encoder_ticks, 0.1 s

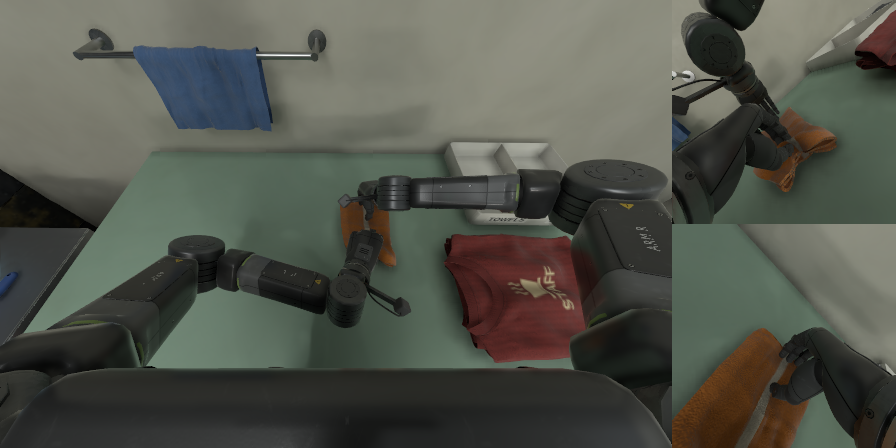R joints 81 34 -105 105 35 -60 81, 498 -90 24, 2 0 -100, 99 17 2, 43, tips 14 18 124, 21 76 126, 4 76 126, -13 77 122, -28 78 110. L joints 51 13 -100 117 -20 -88 86, 358 -97 37, 46 -17 -87, -82 30 -49, 2, tips 18 -41 122, 20 -59 126, 5 -58 125, -13 -53 122, -28 -54 109. Torso joints 296. Base. Head 0 54. Camera 82 -1 574, 55 0 -84, 0 -100 0
2969,2439,851,3241,2441,1363,2974,43,14,18,124,21,76,126,4,76,126,-13,77,122,-28,78,110,2626,2193,907,3374,1816,1051,3032,2,18,-41,122,20,-59,126,5,-58,125,-13,-53,122,-28,-54,109,296,0,0,2048,2048,2668

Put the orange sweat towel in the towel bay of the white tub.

2967,2437,842,3237,2436,1369,2980,36,15,24,123,21,72,125,4,74,125,-13,70,122,-28,72,109,2626,2193,907,3373,1816,1052,3032,0,19,-64,111,20,-42,119,5,-50,122,-13,-52,121,-28,-54,109,296,0,0,2048,2047,2667
